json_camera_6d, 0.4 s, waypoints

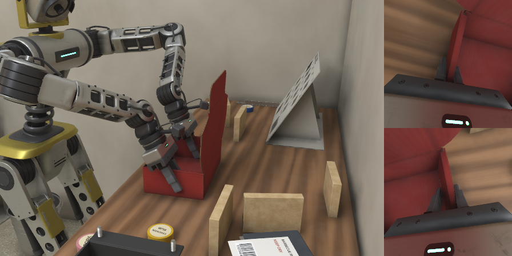R -34 145 1016, 48 86 18, -25 33 -91, 29. L 17 81 1232, 42 88 20, -24 32 -92, 10. Base. Camera 515, 0 -94 -34
{"right": {"position": [-0.034, 0.145, 1.016], "rotation": [0.843, -0.388, -0.372, -0.248, 0.332, -0.910], "gripper": 0.029}, "left": {"position": [0.017, 0.081, 1.232], "rotation": [0.873, -0.338, -0.350, -0.243, 0.321, -0.915], "gripper": 0.010}, "base": [0.000, 0.000, 0.000]}

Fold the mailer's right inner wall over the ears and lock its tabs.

{"right": {"position": [-0.034, 0.156, 1.009], "rotation": [0.849, -0.379, -0.369, -0.248, 0.331, -0.911], "gripper": 0.014}, "left": {"position": [0.018, 0.093, 1.237], "rotation": [0.866, -0.353, -0.354, -0.245, 0.318, -0.916], "gripper": 0.009}, "base": [0.000, 0.000, 0.000]}
